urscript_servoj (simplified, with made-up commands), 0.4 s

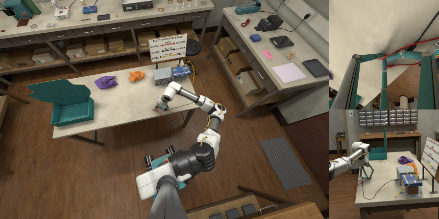R joints 51 51 -49 108 -113 82 59, 541 -144 832, 24 25 -94, -95 28 -17, 10, tips 0 -8 199, 12 7 167, -10 7 201. Torso joints 318. Base. Camera 84 -30 1820, 37 -15 -92, -38 -93 0
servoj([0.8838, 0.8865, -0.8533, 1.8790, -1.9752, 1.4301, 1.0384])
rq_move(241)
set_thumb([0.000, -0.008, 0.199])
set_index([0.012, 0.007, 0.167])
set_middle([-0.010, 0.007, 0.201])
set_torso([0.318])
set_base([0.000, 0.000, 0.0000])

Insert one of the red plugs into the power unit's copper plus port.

servoj([0.9939, 0.8621, -0.8422, 1.8573, -1.9933, 1.5833, 1.1770])
rq_move(255)
set_thumb([0.000, 0.003, 0.195])
set_middle([0.004, -0.008, 0.194])
set_base([0.000, 0.000, -0.0001])
